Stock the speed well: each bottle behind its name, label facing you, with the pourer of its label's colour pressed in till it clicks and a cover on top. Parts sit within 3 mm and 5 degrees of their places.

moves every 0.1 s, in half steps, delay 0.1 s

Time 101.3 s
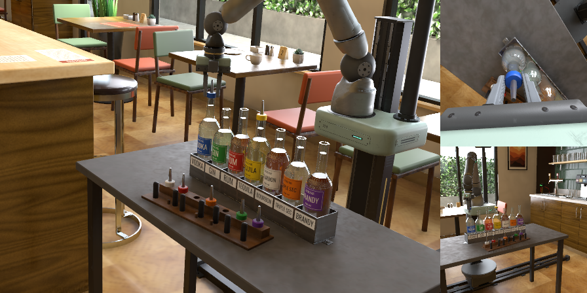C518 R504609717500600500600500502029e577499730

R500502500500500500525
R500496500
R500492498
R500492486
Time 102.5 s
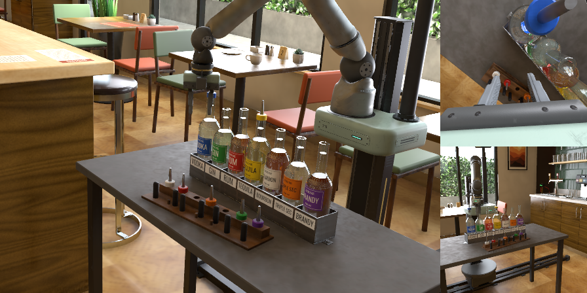C518 R494621693500600501600500502047e566509719

R453584453
R453584453
R454582451
R455580453
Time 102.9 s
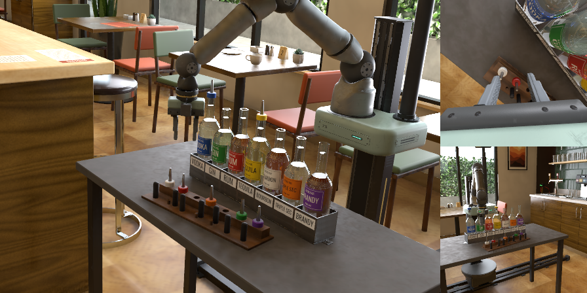C518 R484639683500600501600500502047e554526711

R459574458
R471554469
R480532480
R489514491
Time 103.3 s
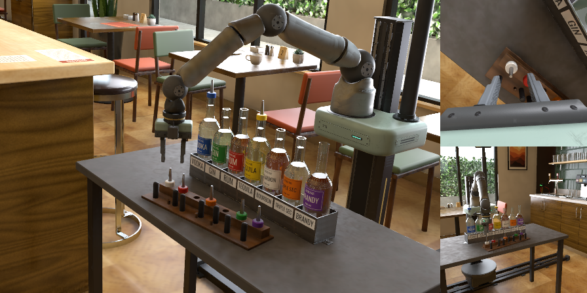C518 R477653674500600501600500502047e546543705

hold
hold
hold
R500508502
